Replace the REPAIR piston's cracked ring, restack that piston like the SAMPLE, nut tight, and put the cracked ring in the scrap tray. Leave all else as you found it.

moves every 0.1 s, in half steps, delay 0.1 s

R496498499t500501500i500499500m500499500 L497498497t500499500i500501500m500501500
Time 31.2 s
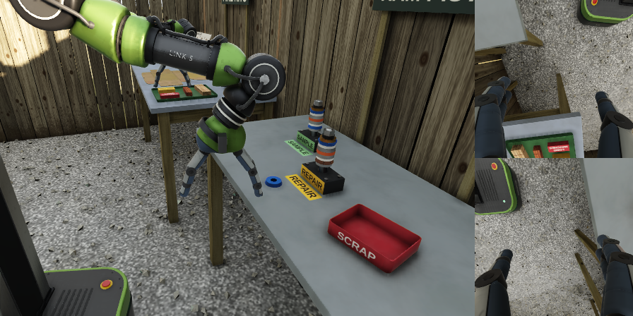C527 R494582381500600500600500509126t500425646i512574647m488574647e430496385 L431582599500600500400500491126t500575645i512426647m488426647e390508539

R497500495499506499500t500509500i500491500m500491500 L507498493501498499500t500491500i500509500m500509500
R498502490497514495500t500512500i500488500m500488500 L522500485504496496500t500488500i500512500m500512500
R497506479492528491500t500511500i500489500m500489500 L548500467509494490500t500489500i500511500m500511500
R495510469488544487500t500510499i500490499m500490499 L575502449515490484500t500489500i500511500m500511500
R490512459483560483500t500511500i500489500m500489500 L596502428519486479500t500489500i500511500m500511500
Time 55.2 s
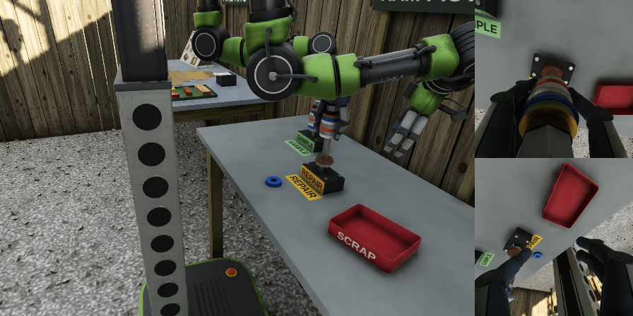C527 R591569411466594507462493408069t500456646i512542647m488542647e518527402 L572581462501600500550499414042t500526651i512468652m488467652e482528509

R465504591 L487434536
R461504602 L480450565
R458504607 L473470591
R459504610 L468484608
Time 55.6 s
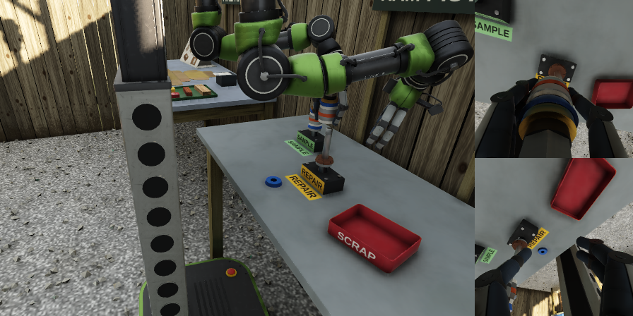C527 R586570425466594507462493408069t500456646i512542647m488542647e513528404 L570572467501600500550499414042t500526651i512468652m488466652e480528509

R456506610 L466492614
R457506609 L463494617
R457506609 L463496617
R458506607 L465496616
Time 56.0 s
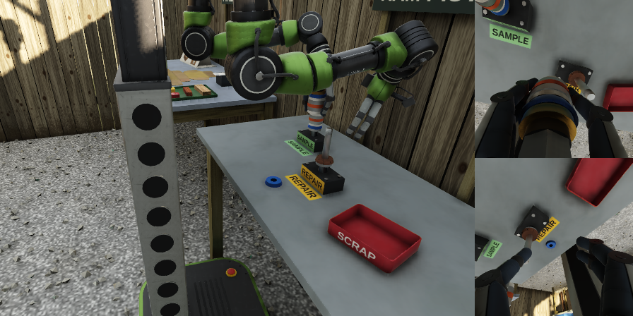C527 R580571442466594506462492408069t500456646i512542647m488542647e508528404 L565571485501600499550499414042t500526651i512468652m488466652e472528511

R461504602 L466496611
R463504593 L468496603
R469504577 L474494584
R475502558 L480494565
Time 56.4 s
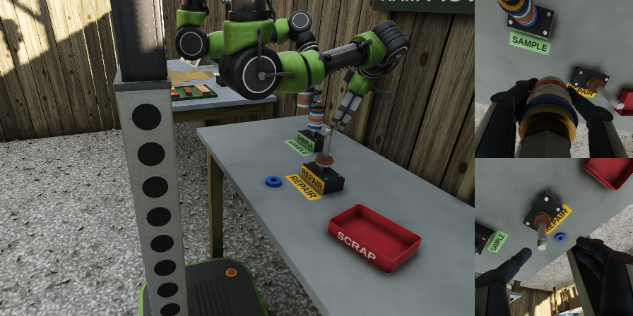C527 R573572459466594507462493408069t500456646i512542647m488542647e507528405 L560571504501600499550499414042t500526651i512468652m488466652e466527509

R484502536 L487494539
hold
L495496506
L497496500501500501500
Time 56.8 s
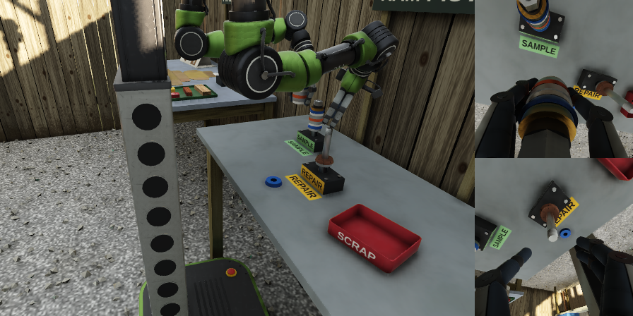C527 R572572463466594507462493408069t500456646i512542647m488542647e507528405 L559571509501600499550499414042t500526651i512468652m488466652e465527508

hold
hold
hold
hold
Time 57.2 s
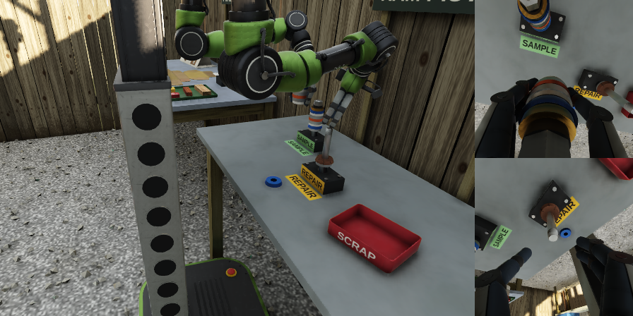C527 R572572463466594507462493408069t500456646i512542647m488542647e507528405 L559571509500600500550500414042t500526651i512468652m488466652e465527508

hold
R498498496 L497494497
hold
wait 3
R499518499t500503500i500498500m500498500
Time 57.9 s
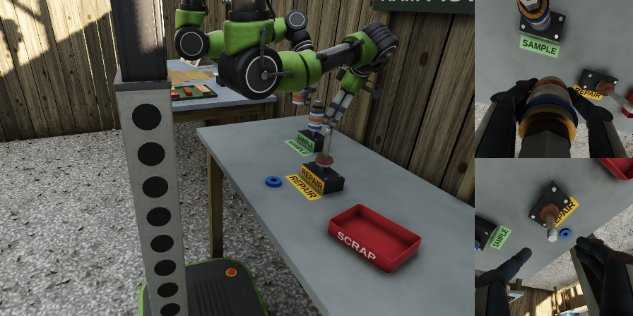C527 R572572463466594507462493408069t500456646i512542647m488542647e507528405 L558571509500600500550500414042t500526651i512468652m488466652e465527508

R499542499t500510499i500492500m500492500
R500570497t500505500i500496500m500496500
R501590499t500499500i500501500m500501500
R500602497i500503500m500503500
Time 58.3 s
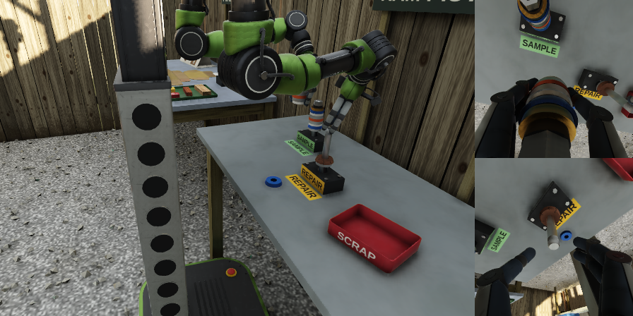C527 R572581463465594507462493408059t500462645i512538647m488538647e507528405 L558571509500600500550500414042t500526651i512468652m488466652e465527508

R499608499
R499606499500500497500
R499600499
R499582499
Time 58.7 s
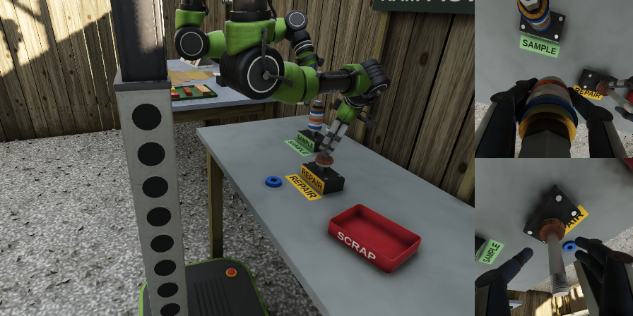C527 R572595463466594507462493408065t500458646i512540647m488540647e508528405 L558571509500600500550500414042t500526651i512468652m488466652e465527508

R499562499
R499538499
hold
hold
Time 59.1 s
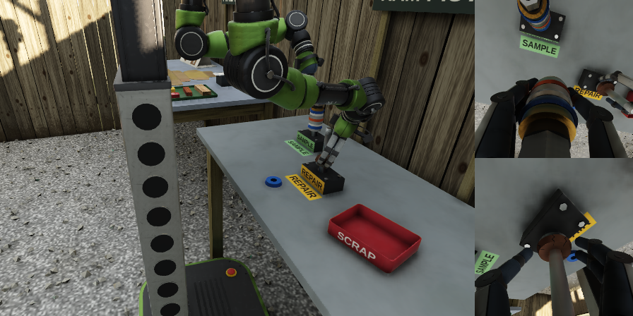C527 R572605463466594507462493408065t500458646i512540647m488540647e510528406 L558571509500600500550500414042t500526651i512468652m488466652e465527508

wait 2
R496500499t500504500i500496500m500496500
R494500500t500512500i500488500m500488500
hold
Rt500512500i500488500m500488500
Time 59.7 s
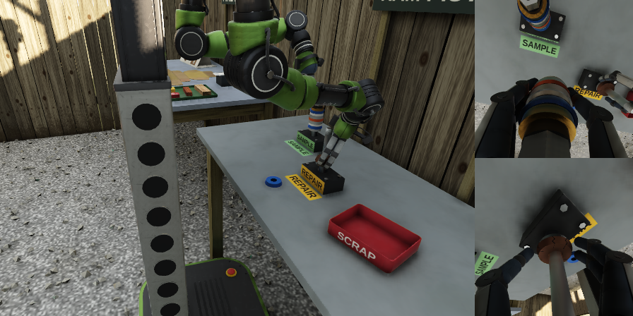C527 R572606463466594507462493408058t500462646i512537647m488537647e510528406 L558571509500600500550500414042t500526651i512468652m488466652e465527508

Rt500502499i500498499m500500499
Rt500508498i500494499m500496499
Rt500513496i500490497m500492498
Rt500515496i500488497m500490498
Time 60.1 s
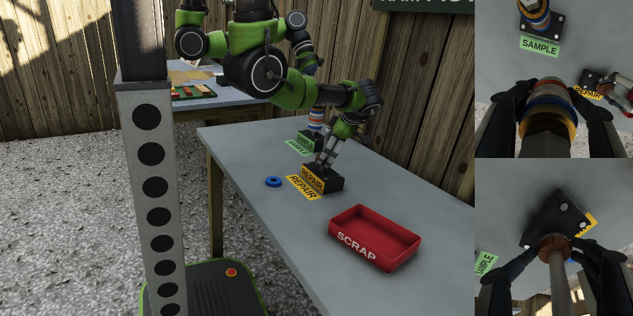C527 R572606463466594507462493408050t500466646i512534647m488532647e510528406 L558571509500600500550500414042t500526651i512468652m488466652e465527508

Rt500515496i500487497m500489497
Rm500489498
R497496497t500514497
R497488497
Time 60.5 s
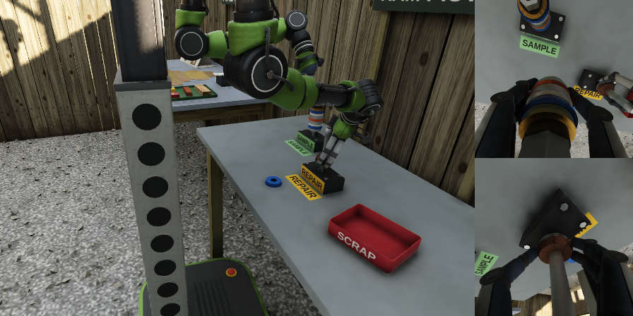C527 R572606463466594507462493408048t500468645i512533646m488532646e510528406 L558571509500600500550500414042t500526651i512468652m488466652e465527508

R497474497
R499454499
R499434499
R497418497
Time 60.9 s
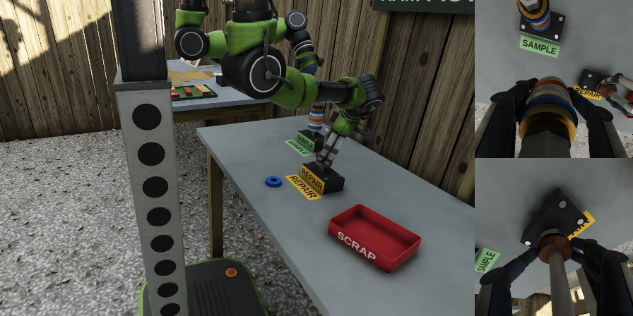C527 R572602463466594507462493408048t500468645i512533646m488532646e509528405 L559571509500600500550500414042t500526651i512468652m488466652e465527508

R497406497
R499400499
R497396500
R499396499
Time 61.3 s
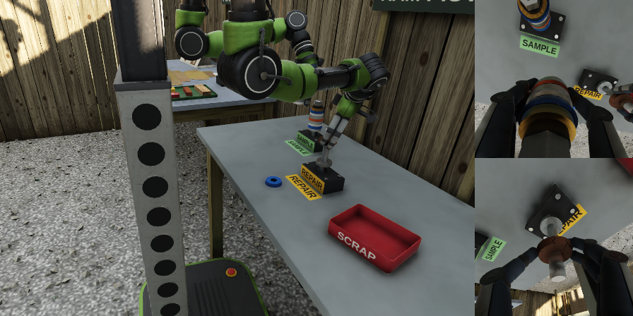C527 R572586463467594507462494408048t500468645i512533646m488532646e506528404 L558571509500600500550500414042t500526651i512468652m488466652e465527508

R498400493
R504424469500494503500
R509456439500490503500
R516500410500484503500
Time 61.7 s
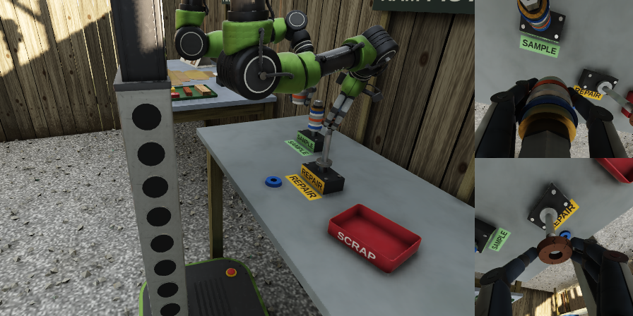C527 R573573460466594507464493407048t500468645i512533646m488532646e507528404 L558571509500600500550500414042t500526651i512468652m488466652e465527508

R519534391500482500500
R520556381500480500500
R521566377500480500500
R521570377500478500500
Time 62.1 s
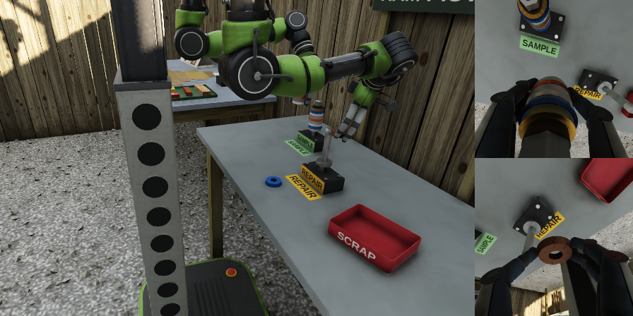C527 R576578445465594504472494404048t500468645i512533646m488532646e506528404 L558571509500600500550500414042t500526651i512468652m488466652e465527508

R522570378499478499500
R522570378499478499500
R522568378499478499500
R522570375499478499500
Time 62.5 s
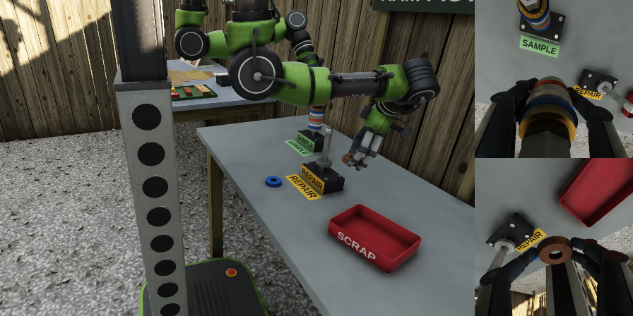C527 R580590424465594500484494401048t500468645i512533646m488532646e510528404 L558571509500600500550500414042t500526651i512468652m488466652e465527508

R521568377499478499500
R521566380499480499500
R520562387499480499500
R514552406497484500500
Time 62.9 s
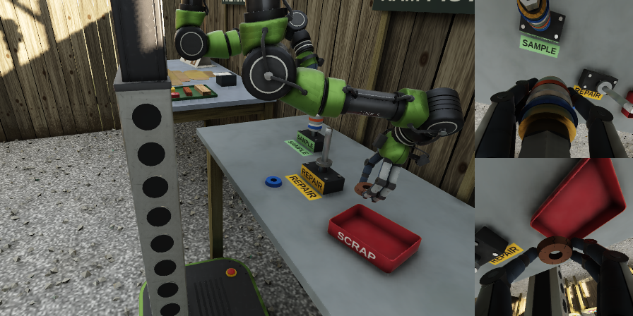C527 R583601405466594496495494400048t500468645i512533646m488532646e519527402 L558571509500600500550500414042t500526651i512468652m488466652e465527508

R510540429499488501500
R506524457500492500500
hold
R499502492499498499500
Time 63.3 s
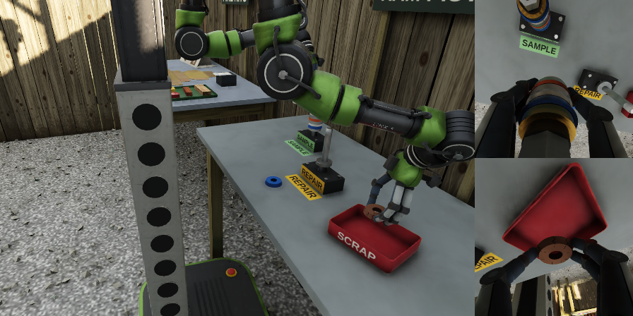C527 R585606396465594494500494400048t500468645i512533646m488532646e524526400 L559571508500600500550500414042t500526651i512468652m488466652e465527508

hold
hold
hold
R499520499
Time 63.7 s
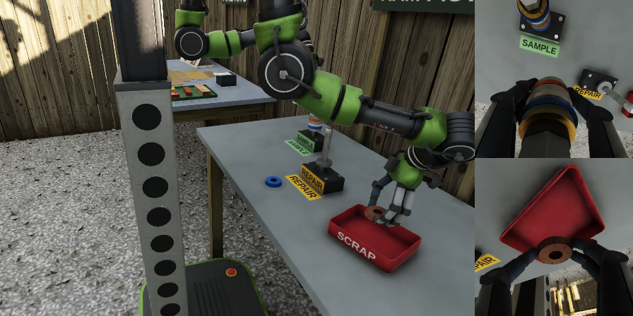C527 R585606395466594493501493400048t500468645i512533646m488532646e524526400 L558571509500600500550500414042t500526651i512468652m488466652e465527508

R500542497
R500566497
R500578497
R497572497
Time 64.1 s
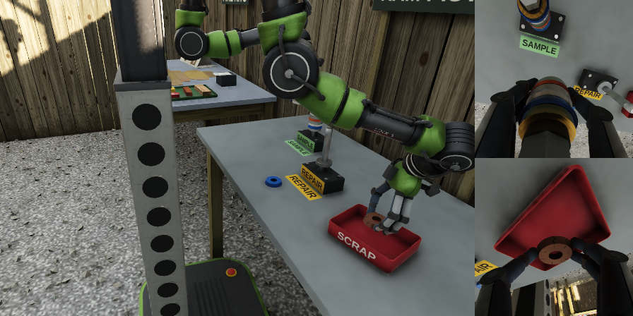C527 R585615395465594493501493400048t500468645i512533646m488532646e528525399 L558571509500600500550500414042t500526651i512468652m488466652e465527508

R497556500
R497532500
R497514500
hold
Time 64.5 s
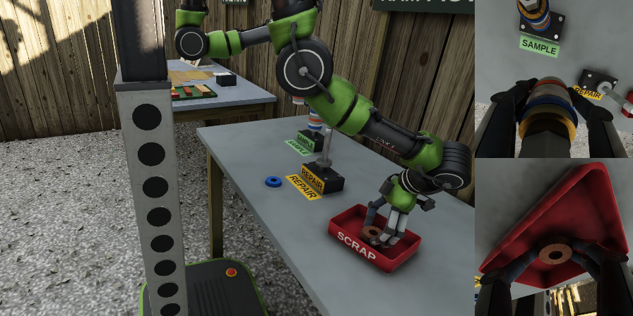C527 R586622395465594493501493400048t500468645i512533646m488532646e532524398 L559571509500600500550500414042t500526651i512468652m488466652e465527508

R497500500
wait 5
R499500501
hold
hold
hold
